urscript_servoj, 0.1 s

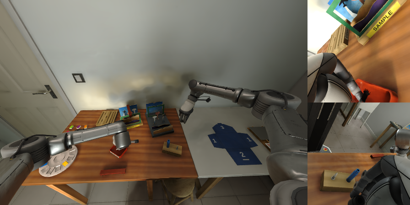R joints 65 65 -67 84 125 -83 -93, 602 -334 198, 0 0 -100, -51 86 0, 14, tips 16 35 134, 26 65 135, 7 64 135, -11 46 60. L joints 59 37 -76 97 -151 92 -94, 583 143 44, -7 25 -96, -97 -26 0, 0, tips 17 -40 134, 18 -60 135, 7 -49 68, -11 -47 60. Torso joints 791. Base. Camera 143 -19 726, 79 -16 -59, -19 -98 0
servoj([1.1332, 1.1311, -1.1674, 1.4649, 2.1798, -1.4517, -1.6269]) # right
rq_move(222) # right
set_thumb([0.016, 0.035, 0.134]) # right
set_index([0.026, 0.065, 0.135]) # right
set_middle([0.007, 0.064, 0.135]) # right
set_ring([-0.011, 0.046, 0.060]) # right
servoj([1.0292, 0.6429, -1.3330, 1.6960, -2.6403, 1.6006, -1.6480]) # left
rq_move(255) # left
set_thumb([0.017, -0.040, 0.134]) # left
set_index([0.018, -0.060, 0.135]) # left
set_middle([0.007, -0.049, 0.068]) # left
set_ring([-0.011, -0.047, 0.060]) # left
set_torso([0.791])
set_base([0.000, 0.000, 0.0000])

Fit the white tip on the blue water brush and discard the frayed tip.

rq_move(255) # right
set_thumb([0.013, 0.053, 0.128]) # right
set_index([0.024, 0.054, 0.131]) # right
set_middle([0.007, 0.057, 0.132]) # right
servoj([1.0131, 0.6285, -1.3465, 1.6727, -2.6595, 1.5822, -1.6389]) # left
set_thumb([0.018, -0.051, 0.130]) # left
set_index([0.020, -0.049, 0.131]) # left
set_base([0.000, 0.000, 0.0002])
